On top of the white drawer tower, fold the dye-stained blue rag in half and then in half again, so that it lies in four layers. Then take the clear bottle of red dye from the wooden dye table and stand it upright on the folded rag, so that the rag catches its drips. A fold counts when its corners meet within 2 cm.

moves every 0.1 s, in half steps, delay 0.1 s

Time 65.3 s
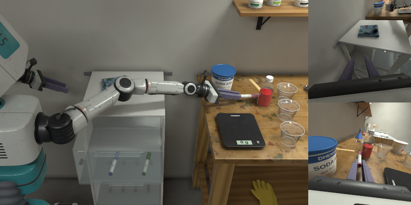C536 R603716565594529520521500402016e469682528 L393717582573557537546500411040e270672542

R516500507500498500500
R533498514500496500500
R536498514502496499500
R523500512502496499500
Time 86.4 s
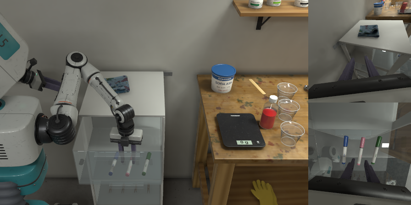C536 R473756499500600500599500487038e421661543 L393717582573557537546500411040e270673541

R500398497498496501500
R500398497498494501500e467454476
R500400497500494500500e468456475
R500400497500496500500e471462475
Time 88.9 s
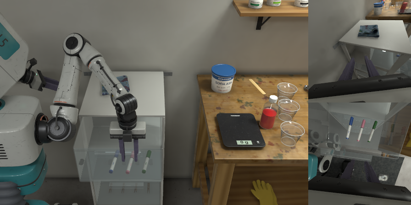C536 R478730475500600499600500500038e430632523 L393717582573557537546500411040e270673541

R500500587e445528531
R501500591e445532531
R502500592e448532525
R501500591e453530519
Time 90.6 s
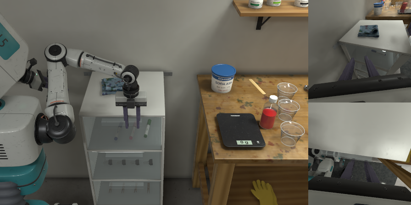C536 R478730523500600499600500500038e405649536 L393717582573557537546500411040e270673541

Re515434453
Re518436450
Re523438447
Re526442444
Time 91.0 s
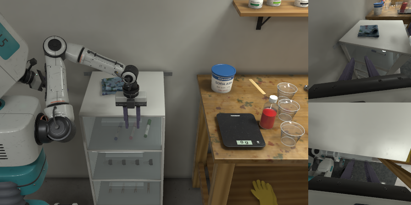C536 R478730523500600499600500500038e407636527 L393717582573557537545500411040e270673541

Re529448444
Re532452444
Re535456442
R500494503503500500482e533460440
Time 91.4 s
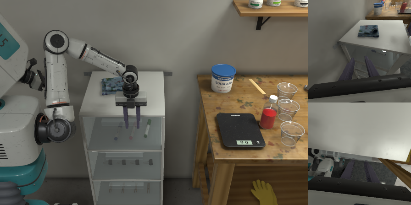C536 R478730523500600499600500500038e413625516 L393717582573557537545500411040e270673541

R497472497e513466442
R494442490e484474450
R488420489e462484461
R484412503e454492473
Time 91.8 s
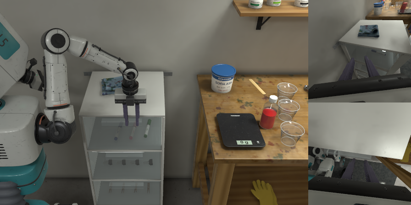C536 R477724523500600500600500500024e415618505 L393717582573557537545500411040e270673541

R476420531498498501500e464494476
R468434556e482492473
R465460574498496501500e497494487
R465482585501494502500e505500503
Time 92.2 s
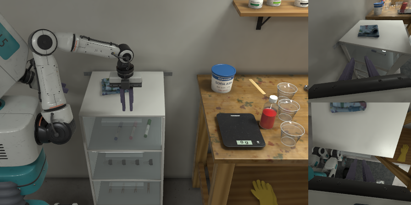C536 R472707529500600500600500501020e407616498 L393717582573557537546500411040e270673541

R463496592501492502500e508506519
R464498593501492502500e508512528
R462496595501494502500e507514533
R463496592500494500500e501520541
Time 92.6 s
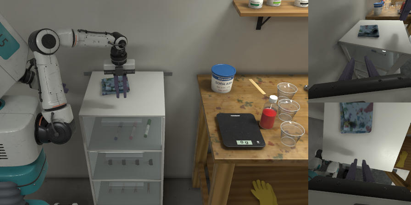C536 R464704548500600499600500506020e408617502 L393717582573557537546500411040e270673541

R464496591502492499500e481536558
R464498591503492500500e469550568
R464502588501494502500e473554567
R470510576501494502500e481550558
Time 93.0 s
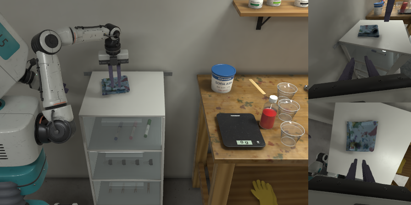C536 R456703568500600499599500511020e405625514 L393717582573557537546500411040e270673541

R481526545
R490536516
R496530498
R495522491
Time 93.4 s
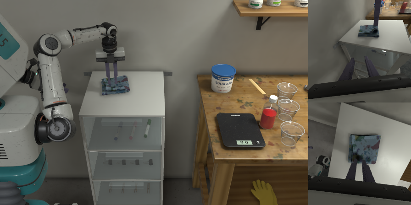C536 R451708579500600499599500514020e401633523 L393717582573557537546500411040e270673541

R494518487e492494491
R492516488e497490487
R494516490e500490487
R495516488e499490490
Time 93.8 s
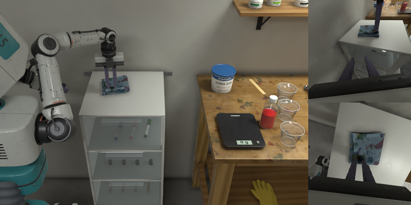C536 R450713576500600500599500514020e400632521 L393717582573557537546500411040e270673541

R496510493e500494494
hold
hold
hold
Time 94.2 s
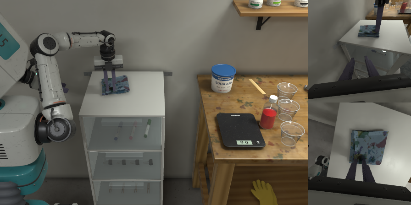C536 R449715575500600500599500514020e400631520 L393717582573557537546500411040e270673541

hold
R496500498
R490500498e498492491
R486500496e497492490
R487498498e494496492
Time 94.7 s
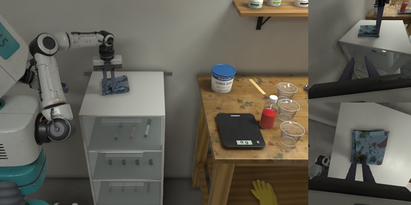C536 R448714575500600500599500514020e400631520 L393717582573557537546500411040e270673541

R490490498e494496492
R495480497
R499472496
R499464496
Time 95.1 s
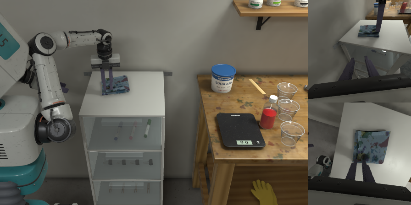C536 R446712574500600500599500514020e398629518 L393717582573557537546500411040e270673541

R500458497
R502460496e505490488
R502476499e505492490
R500492500e503496497
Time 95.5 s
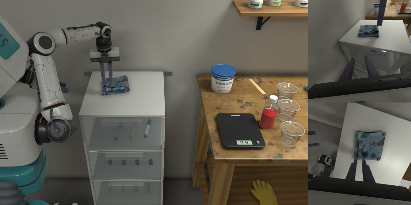C536 R446703573500600500599500514020e398628516 L393717582573557537546500411040e270673541

R500500500
hold
hold
Re514490491
Re529480481
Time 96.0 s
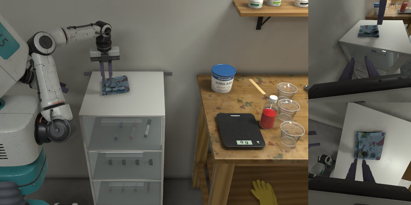C536 R446703573500600500599500514020e399627515 L393717582573557537546500411040e270673541

R500500500e536476477
R502500499500500500540e536478477
R523498496509504498540e534476472
R556496492519510497540e523478468
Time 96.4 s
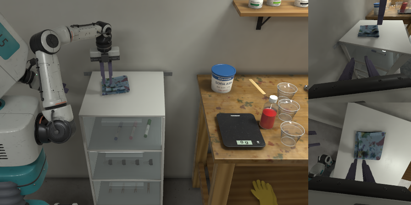C536 R446703573500600500599500514020e406623511 L393717582573557537545500411040e270673541

R578496487527514498540e506486476
R589496485531516497539e496492485
R594494484533516496500e499496493
R596492484533516496500e506498500
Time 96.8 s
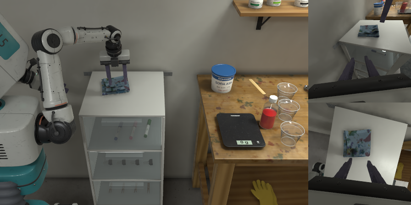C536 R461702571502598518600497504061e408619506 L393717582573557537545500411040e270673541

R596492484532518494500e514502504
R595492485532518494500e522502508
R594492484533518496500e529504512
R597492481532518494500e539502509
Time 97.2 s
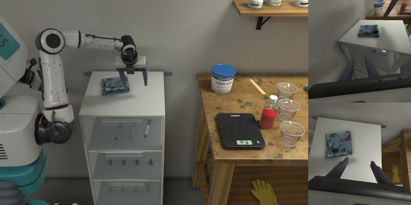C536 R485700567510589544599495488088e414619507 L393717582573557537545500411040e270673541

R597492481532518494500e546502505
R598492480530518493500e551502501
R599492474528520492500e552504500
R599492471526524491500e553506497
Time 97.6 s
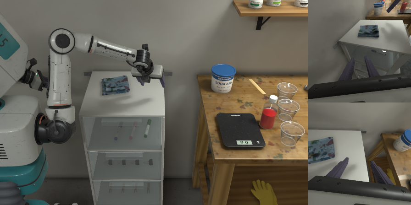C536 R503699563519578560597496475088e422620508 L393717582573557537545500411040e270673541

R599492469527526488500e549510503
R598494464525526486500
R597496463521528488500
R594496460518530487500
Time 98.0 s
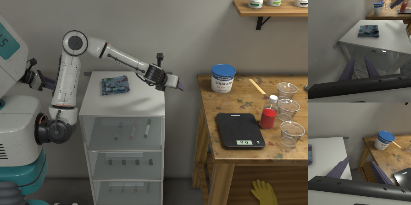C536 R525697556536563569590495457088e434621507 L393717582573557537545500411040e270673541

R592496457517530486500e538522517
R590496455515530484500e535528526
R589498453514532483500
R588498452514532486500
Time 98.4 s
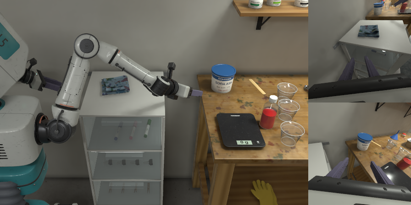C536 R548697546559548565576493436088e445627510 L393717582573557537546500411040e270673541

R586498450514532486500
R586498450513532484500 L500500500
R589500451513532484500
R591502449514532486500
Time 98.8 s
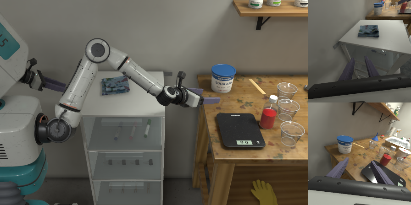C536 R565697536576536554560493421088e452632512 L393717582573557537546500411040e270673541

R592506448514532486500
R595508448513532484500
R595514454511528485500
R591522459509524489500
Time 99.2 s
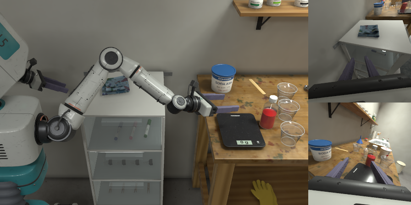C536 R585698525590523538539496408088e463644516 L393717582573557537546500411040e270673541

R577524467508520491500
R560520475505514493500
R537512487505508496500
R513504497
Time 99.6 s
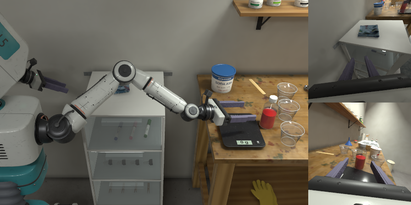C536 R603702517596515525525499403088e473658516 L393717582573557537546500411040e270673541

hold
hold
hold
hold
R514504504
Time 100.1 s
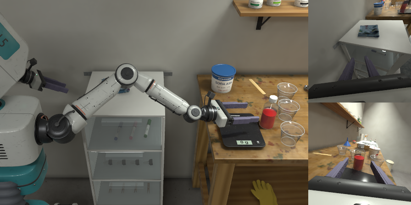C536 R604703516596514524524500403088e474659516 L393717582573557537546500411040e270673541

R526508506
R537514510
R544514512
R553514513
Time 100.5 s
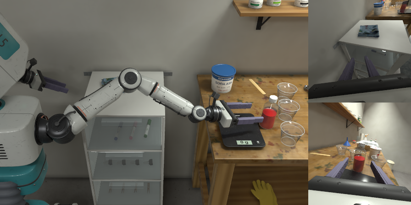C536 R611705518596514524524500403088e478663514 L393717582573557537546500411040e270673541

R557516515
R554514514
R550510513
R540506510
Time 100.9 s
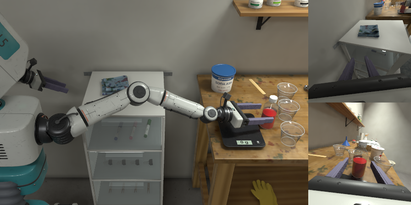C536 R623708521596514524524500403088e485674506 L393717582573557537546500411040e270673541

R529504507
R515500503
hold
hold
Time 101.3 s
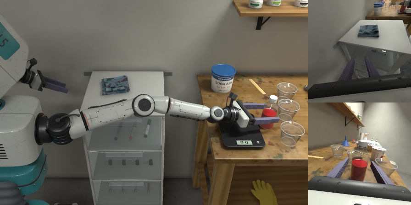C536 R628708522596514524524500403088e490682498 L393717582573557537546500411040e270673541

hold
R501500502500500500492
hold
hold
hold
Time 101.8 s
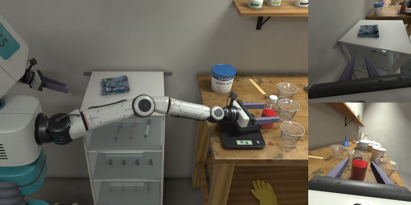C536 R628708523596514524524500403088e490682498 L393717582573557537546500411040e270673541

R499500498500500500492
hold
R498500501500500500492
hold
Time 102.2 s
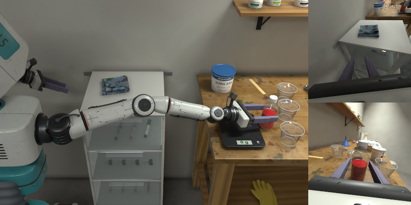C536 R628708522596514524524500403072e490682498 L393717582573557537546500411040e270673541

R500500500500500500492
hold
R500500500500500500492
hold
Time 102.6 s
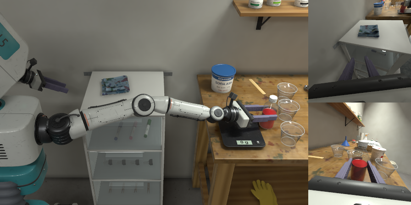C536 R628708523596514524524500403058e490682498 L393717582573557537546500411040e270673541

hold
hold
R500484500500500500492
R497466500
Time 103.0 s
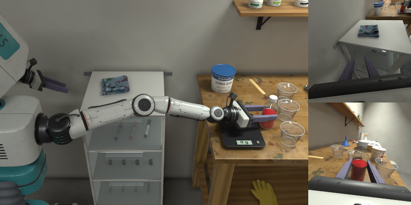C536 R628708523596514524524500403056e490682498 L393717582573557537546500411040e270673541

R493444501
R490428501
R482414497
R469406495
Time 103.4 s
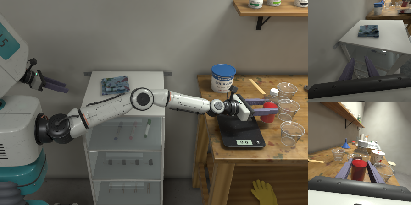C536 R627698522596514524524500403056e489672498 L393717582573557537546500411040e270673541

R445410494499498498500
R424426496499494498500
R408448512500486500500
R398472531500478500500e435414500
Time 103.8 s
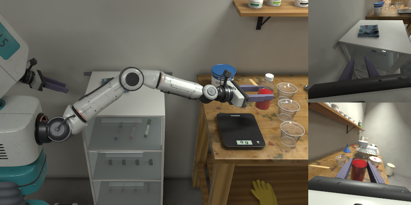C536 R615680521595514526527500404056e478650501 L393717582573557537545500411040e270673541

R395488547500472500500e442430494
R396496557500468500500e450444490
R396500559500466500500e452458502
R394502561500466500500e453470513
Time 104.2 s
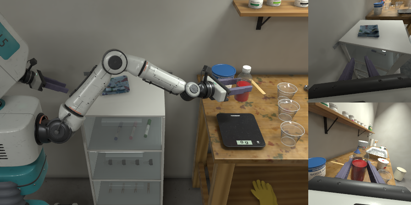C536 R593676529589514544544500410056e465634501 L393717582573557537546500411040e270673541

R394502561500466500500e453478524
R393502559500466500500e455484525
R393504559500466500500
R393504559500466500500
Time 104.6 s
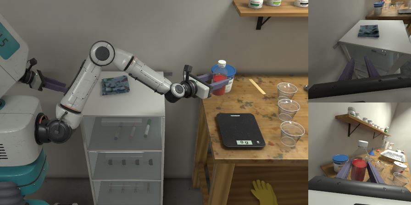C536 R570676541576514564565500424056e455628505 L393717582573557537546500411040e270673541

R392502558500466500500e461486512
R390500559500466500500e460494524
R390502559500466500500e463494518
R390502556500466500500e467490504
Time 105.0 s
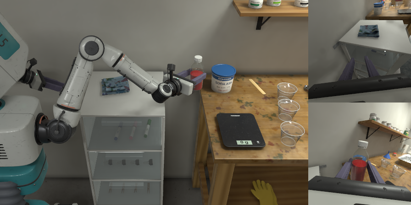C536 R546676553558514580581500442056e446625507 L393717582573557537546500411040e270673541

R389502555500464500500
R387502556500464500500
R390504556500466500500
R389504555500466500500
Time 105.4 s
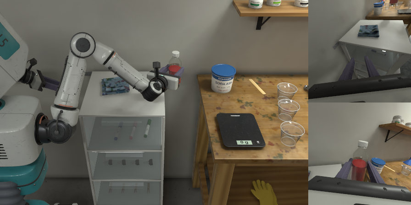C536 R522676564536514592593500464056e438622507 L393717582573558537546500411040e270673541

R389502552500466500500
R391502551500466500500e473494499
R391502551500466500500e474494501
R391504548500468500500e473498505
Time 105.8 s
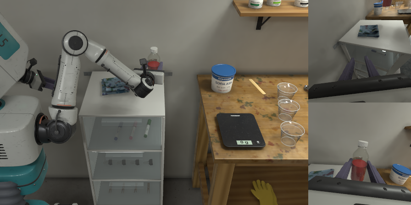C536 R498677575512514598599500487056e431621508 L393717582573557537546500411040e270673541

R391508545500470500500
R391516545500472500500
R397526545500474500500
R401534541500478500500
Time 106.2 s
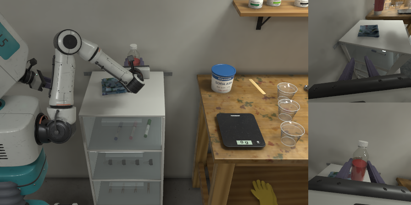C536 R474679585490514599599500510056e424621510 L393717582573557537546500411040e270673541

R409542538500482500500
R418544536500486500500
R435538529500490500500
R451528520500492500500e493510514
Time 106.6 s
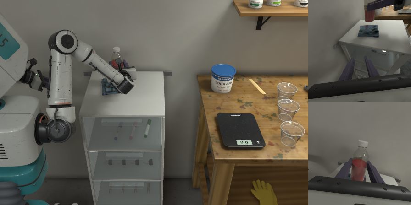C536 R454688594477514596597500524056e419625516 L393717582573557537546500411040e270673541

R474514509
hold
hold
R500498500
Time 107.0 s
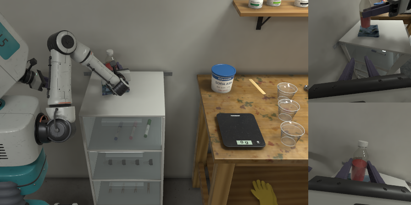C536 R448692597473514595596500527056e417626518 L393717582573557537546500411040e270673541

R500500500
R500510500
R500522500
R500526500
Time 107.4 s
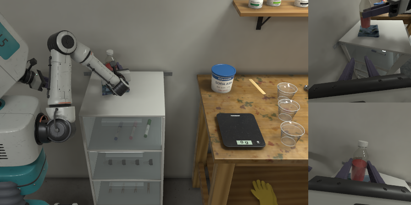C536 R448693597473514595596500527056e418627519 L393717582573557537546500411040e270673541

R500524500
R502520499
R500516500
R500512500
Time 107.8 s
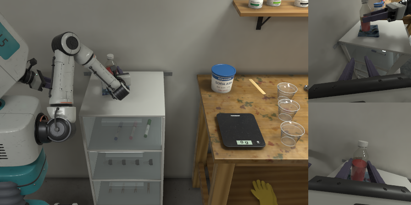C536 R448699597473514595596500527056e421630523 L393717582573557537546500411040e270673541

R500510500
hold
hold
R500504500
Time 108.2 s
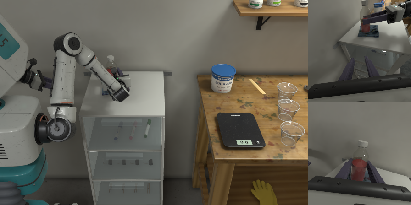C536 R448700597473514595596500527056e421631523 L393717582573557537546500411040e270673541

hold
R500504500500500500536
hold
hold
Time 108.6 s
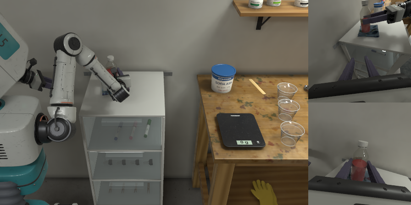C536 R448700597473513595596500527056e421631523 L393717582573557537546500411040e270673541

hold
hold
hold
R500500497
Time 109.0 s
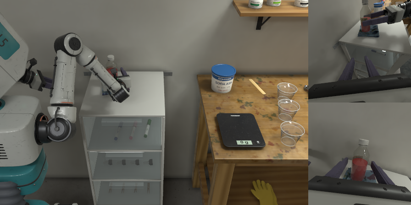C536 R448700597473514595596500527092e422631524 L393717582573557537546500411040e270673541

R504496481
R512490458
R517480436
R522472421
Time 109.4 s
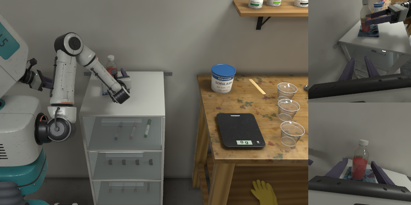C536 R449699590473514595596500527092e423629521 L393717582573557537545500411040e270673541

R524460414
R524456414
R519460426
R515468443
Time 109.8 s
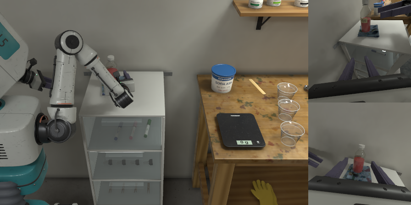C536 R454691574474514595596500527092e425624515 L393717582573557537545500411040e270673541

R508482469
hold
R500500500
hold
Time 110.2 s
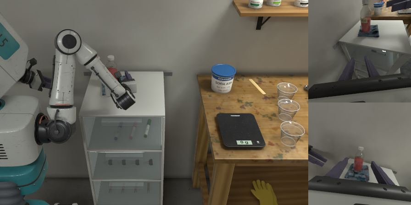C536 R456687566473514595596500527092e425622511 L393717582573557537546500411040e270673541

hold
R501500502
hold
R500500500
